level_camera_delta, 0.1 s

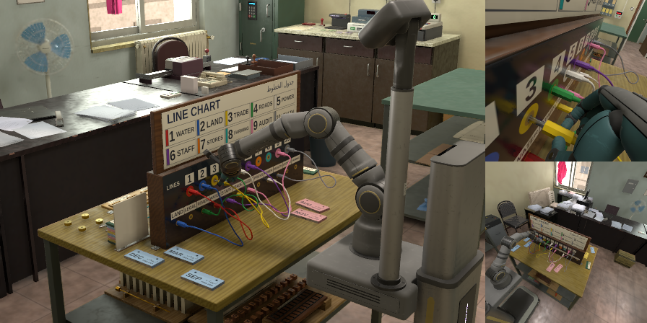R -66 785 2064, -42 85 33, 62 0 79, 4, tips 15 25 91, 16 46 93, 5 37 57. Base. Camera 942, 0 32 95, 100 1 0

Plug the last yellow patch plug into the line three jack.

R498500501500500500496t503530478i507473472m500500499 B500500500
